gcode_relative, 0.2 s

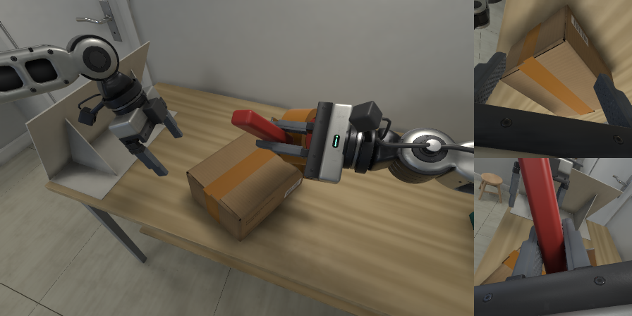R 398 -48 301, 38 91 -17, 78 -22 58, 22. L 453 144 205, -4 -36 -93, 99 -11 -1, 100. Base. Head 0 49. Camera 119 0 561, 66 0 -75, 0 -100 0

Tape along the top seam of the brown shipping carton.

T1 G91 G1 X9.6 Y-50.7 Z-23.6 A-8.1 B10.2 C-3.5 S0.0
T2 G91 G1 X7.2 Y-30.9 Z-5.3 A0.1 B0.1 C9.3 S100.0
